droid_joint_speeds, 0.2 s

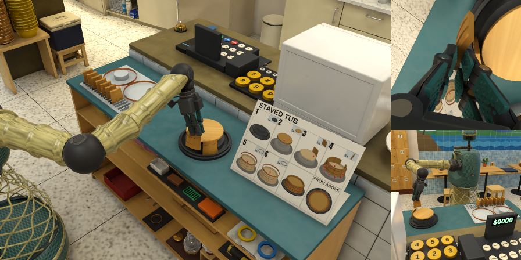R joints 145 80 39 94 80 98 -96, 630 -766 155, -3 -32 -95, 97 23 -11, 10. Torso joints 506. Camera -227 -1496 1052, 59 51 -62, 65 -76 0

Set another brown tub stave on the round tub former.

[0.00, -0.02, 0.01, 0.01, 0.03, 0.02, 0.07, 1.00, 0.000]
